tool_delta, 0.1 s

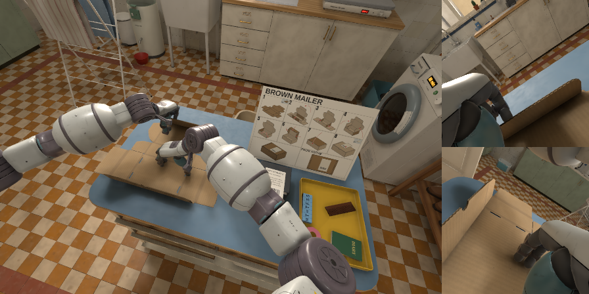R -153 707 442, -1 100 1, -92 -1 40, 96, tips 21 0 153, 30 116 155, 6 116 155. L -193 686 660, 3 99 12, -29 12 -95, 28, tips 24 -24 133, 25 -91 135, 9 -54 93. Base. Camera 730, 4 79 61, 100 -5 0

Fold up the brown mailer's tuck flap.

R499495521503502502485t502507500i500500500m498491502 L500472505511500500499t500500500i499501500m500500500 B500500500
